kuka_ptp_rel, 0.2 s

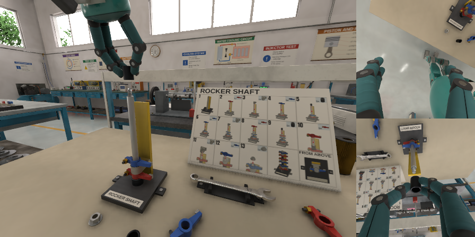R joints 109 3 -52 58 58 -106 -4, 511 149 315, 42 -8 -91, 27 96 4, 14, tips 0 -17 145, 12 14 147, -12 14 146. L joints 90 115 -54 126 -58 102 -42, 271 381 344, 0 1 -100, 16 -99 -1, 126, tips 0 75 145, 12 -74 147, -12 -74 147. Torso joints 480. Base. Head 5 15. Camera 201 8 283, 96 8 -26, 9 -100 0

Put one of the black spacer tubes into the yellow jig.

R: PTP_REL {A1 0.10, A2 -0.18, A3 -0.06, A4 -0.38, A5 0.11, A6 -0.14, A7 -0.20}
R: GRIP(0.0)
